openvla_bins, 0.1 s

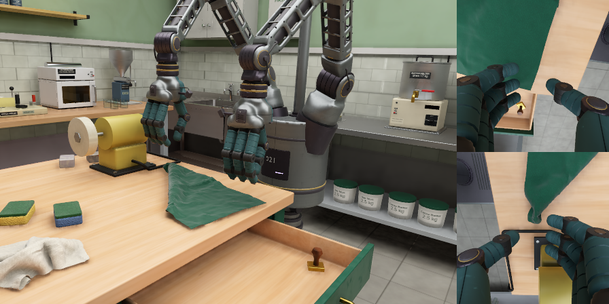R -232 -61 1409, -3 96 26, -63 19 -76, 56, tips 0 -44 232, 37 41 235, 0 41 235, -37 41 235. L 68 58 1158, -4 97 24, 52 -19 84, 56, tips 0 43 232, 37 -41 234, 0 -41 234, -37 -41 235. Camera 1308, 4 -97 -24

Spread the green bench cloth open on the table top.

127 137 126 128 128 128 71 128 128 128 128 128 128 128 128 128 128 128 128 131 129 125 128 134 130 71 128 128 128 128 128 128 128 128 128 128 128 128
